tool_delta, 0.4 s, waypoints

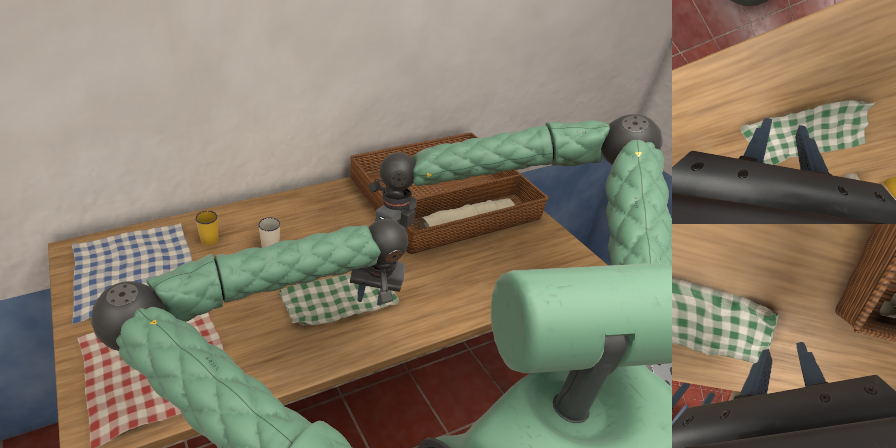R 181 917 1057, 5 99 -12, 65 6 76, 35. L 112 926 883, -7 98 18, -99 -9 13, 35. Base. Camera 1019, 2 63 78, 100 -4 0

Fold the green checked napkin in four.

R529485531502495550500 L434446534501502453500 B500500500
